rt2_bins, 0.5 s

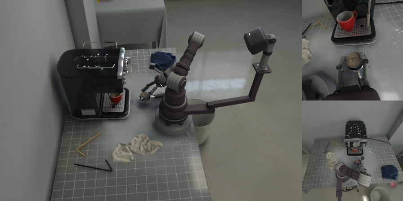R 141 117 68, -13 76 -64, 99 17 0, 36. Camera -843 165 1001, 70 -5 -71, -8 -100 0

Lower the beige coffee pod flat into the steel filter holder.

0 129 127 121 128 128 128 177
